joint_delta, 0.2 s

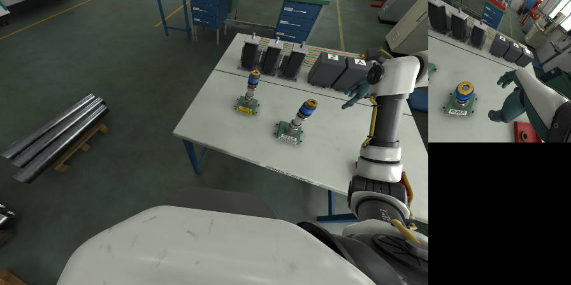R joints 32 41 105 29 -98 37, 518 -444 317, 8 13 -99, 87 -50 1, 66, tips 15 6 124, 24 87 125, 6 87 125, -10 40 66, -21 39 60. Torso joints 457. Base. Camera 58 2 693, 50 6 -86, 11 -99 0

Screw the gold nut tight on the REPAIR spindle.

R455589526571532604499t500500500i500500500m500499500r500500500l501500500 B500500500
